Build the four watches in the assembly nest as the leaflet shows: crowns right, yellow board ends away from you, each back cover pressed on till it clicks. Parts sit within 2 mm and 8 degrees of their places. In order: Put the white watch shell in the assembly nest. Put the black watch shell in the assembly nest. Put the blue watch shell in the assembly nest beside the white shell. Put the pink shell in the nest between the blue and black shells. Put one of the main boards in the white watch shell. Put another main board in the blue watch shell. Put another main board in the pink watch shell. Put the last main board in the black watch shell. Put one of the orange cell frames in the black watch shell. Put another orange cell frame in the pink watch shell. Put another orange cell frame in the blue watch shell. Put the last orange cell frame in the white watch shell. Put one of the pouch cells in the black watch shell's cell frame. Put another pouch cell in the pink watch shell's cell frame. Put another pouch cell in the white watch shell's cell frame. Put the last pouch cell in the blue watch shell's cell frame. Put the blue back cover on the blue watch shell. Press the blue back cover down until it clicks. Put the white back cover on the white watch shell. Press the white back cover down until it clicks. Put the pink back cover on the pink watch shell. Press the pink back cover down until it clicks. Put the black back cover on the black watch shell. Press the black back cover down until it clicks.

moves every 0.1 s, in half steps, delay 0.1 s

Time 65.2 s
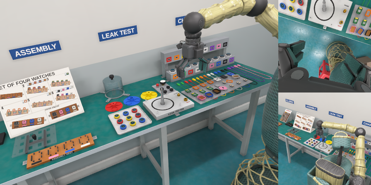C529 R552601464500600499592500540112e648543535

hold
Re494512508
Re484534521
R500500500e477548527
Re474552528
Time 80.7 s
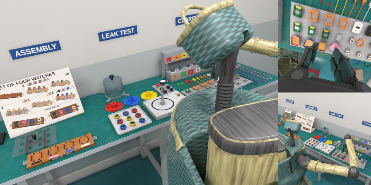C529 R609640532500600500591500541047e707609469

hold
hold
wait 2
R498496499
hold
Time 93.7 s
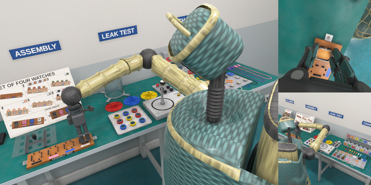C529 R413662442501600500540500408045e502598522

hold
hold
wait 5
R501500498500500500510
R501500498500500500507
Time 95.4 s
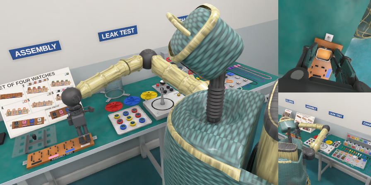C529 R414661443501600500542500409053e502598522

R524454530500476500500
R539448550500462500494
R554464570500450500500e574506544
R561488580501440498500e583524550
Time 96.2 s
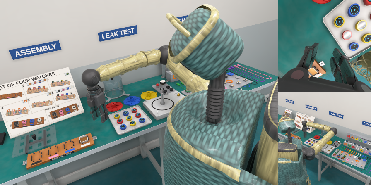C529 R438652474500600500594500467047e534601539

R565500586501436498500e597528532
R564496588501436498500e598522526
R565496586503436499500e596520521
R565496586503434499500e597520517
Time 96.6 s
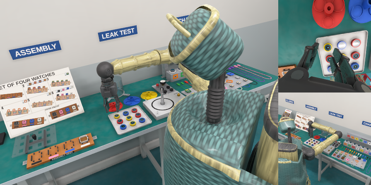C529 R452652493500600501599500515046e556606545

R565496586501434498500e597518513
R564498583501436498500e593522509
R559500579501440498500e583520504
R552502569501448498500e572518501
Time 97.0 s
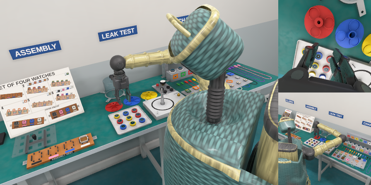C529 R466651511500600500582500557047e576611546

R535500549503464499500
R521500527503478499500
R509500510
R501500503500496500500
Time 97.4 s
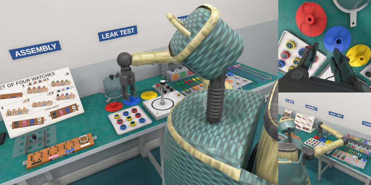C529 R470652516500600501573500569047e584613546

hold
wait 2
R499498497
R497498497
R497498497
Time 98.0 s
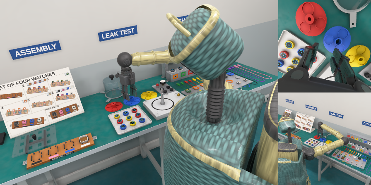C529 R470652516500600500572500569047e584613546

hold
hold
hold
R500500500 B500500495
B500500484
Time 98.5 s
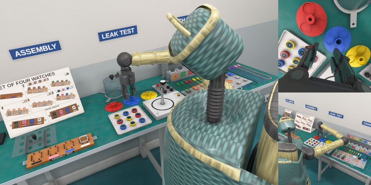C529 R470651516500600500572500569047e585612546

B500500472
R504498500 B500500461
B500500451
R503498499500502500500 B500500442
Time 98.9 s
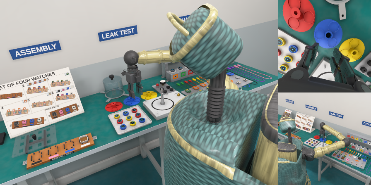C529 R485652523500600500579500562047e605612541

B500500435
B500500429
R502498501 B500500425
B500500422
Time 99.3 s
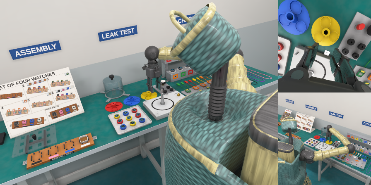C529 R519651534500600500590500544047e642612527

B500500422
B500500423
B500500426
B500500431
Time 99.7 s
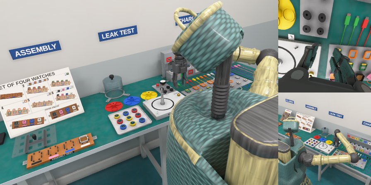C529 R565651538500600500598500519047e678612502

R498500499 B500500438
R496500498 B500500445
B500500454
B500500465
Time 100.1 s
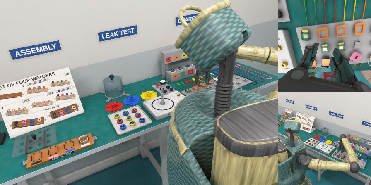C529 R595651533500600500600500502047e700612480

R497500501 B500500477
R495500502 B500500488
hold
hold
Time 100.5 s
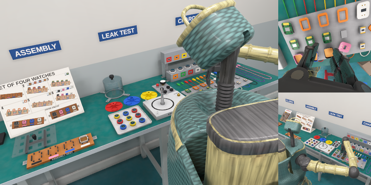C529 R602652532500600500600500498047e705612473

R500500500500498500500 B500500500
R503502497500492500500
R506506496500484500500
R510510493500474500500
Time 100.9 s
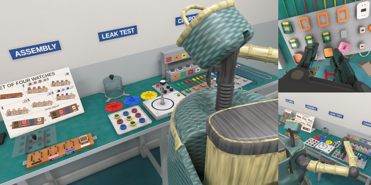C529 R603652531500600500600500504046e705613472

R513514490500466500500
R516516489501464498500
R514518489501464498500
R513518490500466500500
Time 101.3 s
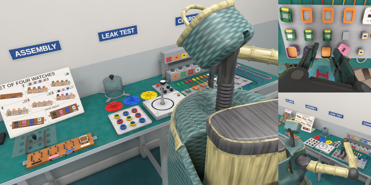C529 R605655530500600501596500526047e708614469

R512516492500470500500
R509510495500480500500
R503506497500488500500
hold
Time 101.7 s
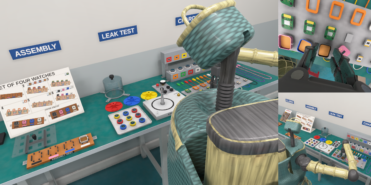C529 R608658528500600501589500545047e710616467

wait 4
R500500500
hold
hold
hold
R498506499
R498512499499498497500
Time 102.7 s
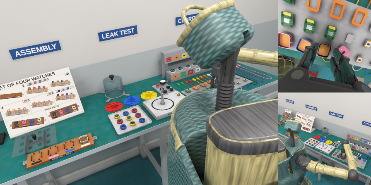C529 R608659528500600501589500545047e710616467

R498514499e501512503
R497512501
R498508499
hold
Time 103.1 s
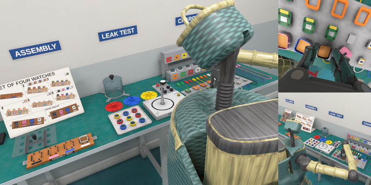C529 R608662528501600500589499546047e710617468

R498500499
R500500500502500501489
hold
R498498499500500500500
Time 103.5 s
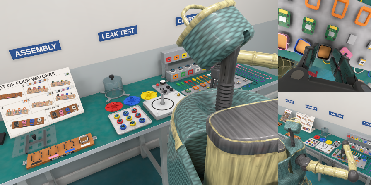C529 R608662528500600501589499546040e710617467

hold
hold
R500500500500500500496
hold
hold
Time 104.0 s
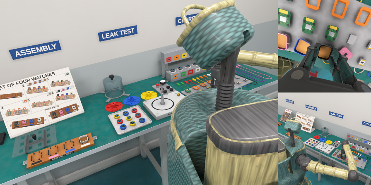C529 R608662528500600501589499546039e710617468

hold
R494486499
R485474500500502500500
R461476500500506500500
R438482501500510500500
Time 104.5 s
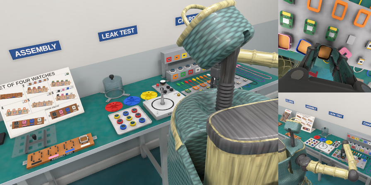C529 R604658528500600501590500544039e707616471

R418484503500512500500
R407484502500514500500e437484564
R400484503500516500500e429486567
R398484503500516500500e425486565
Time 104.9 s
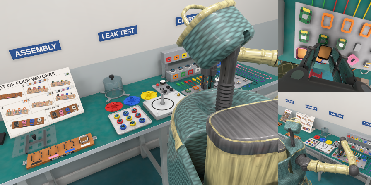C529 R587655529501600500593499536039e694612484

R398484503500514500500e425484561
R400486503501514503500e423484555
R400488503501516503500e420484552
R400488503502516501500e414480549
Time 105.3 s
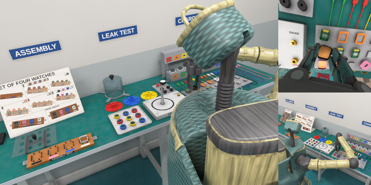C529 R566652530501600500597499525039e676608497

R398490503500514500500e413484547
R398494503500514500500e411484543
R401498502501516503500e413488538
R401496502501516503500e413490533
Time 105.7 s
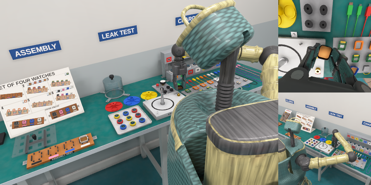C529 R541651531501600500599499512039e657604506

R401496502500516500500e409492532
R400500503500514500500
R406500504502514501500
R419502501502512501500
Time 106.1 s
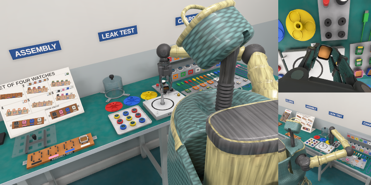C529 R520650532501600500600499501039e636602513

R443500501501508503500
R467500501501506503500
R487500501
hold
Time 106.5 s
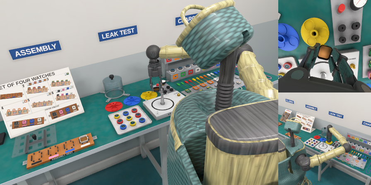C529 R511650532501600500600499496039e629601514

hold
hold
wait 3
R502498501
hold
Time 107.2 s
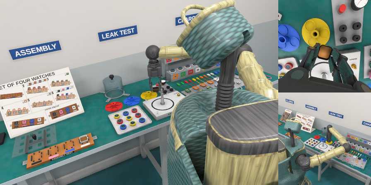C529 R511650532500600500600500496039e629601514

hold
hold
B500500503
B500500510
B500500522
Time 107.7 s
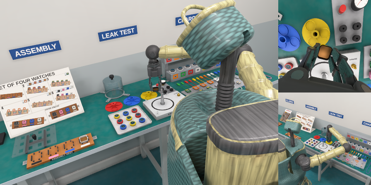C529 R508650532500600500600500498039e627601515

R496502498 B500500534
B500500544
R496500498 B500500553
B500500561
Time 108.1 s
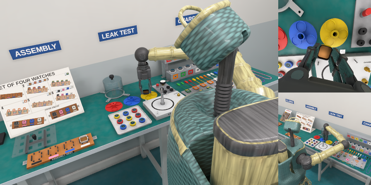C529 R488651525500600500600500510039e607601523

B500500569
B500500573
R499500497 B500500577
B500500579
